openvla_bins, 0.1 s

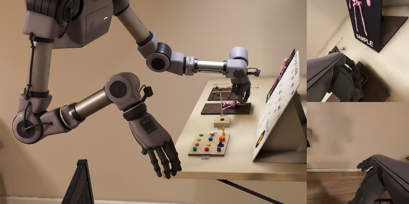R 17 155 1310, 8 84 54, 70 34 -63, 96, tips 15 -12 123, 26 105 124, 5 106 125, -16 106 122, -40 102 103. L 372 5 2063, -11 98 19, -41 13 -90, 0, tips 16 -38 108, 21 -52 110, 5 -44 65, -12 -42 57, -28 -40 52. Base. Camera 724, -11 -94 -32

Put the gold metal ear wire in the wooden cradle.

128 128 128 128 128 128 255 128 128 128 128 128 128 128 128 128 128 128 128 128 128 128 128 128 129 128 128 128 0 128 128 128 128 128 128 128 128 128 128 128 128 128 128 128 128 128 128
